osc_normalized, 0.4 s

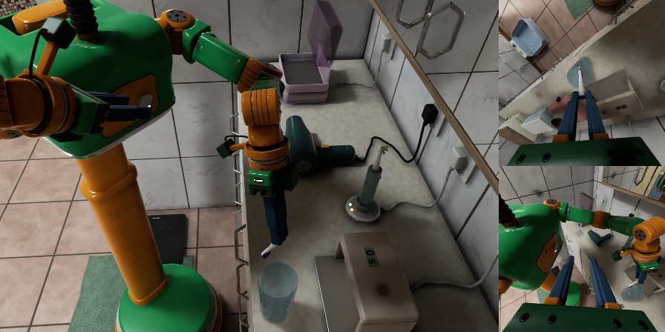R 274 -72 432, -23 79 -57, 97 19 -12, 30. L 486 24 214, 32 -14 -94, -23 95 -22, 13. Camera 718 -309 779, -47 53 -71, 75 66 -1

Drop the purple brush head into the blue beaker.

[0.000, -0.003, 0.000, 0.000, 0.000, 0.000, 0.24, 0.128, -0.112, 0.012, 0.232, -0.132, -0.361, 0.99]
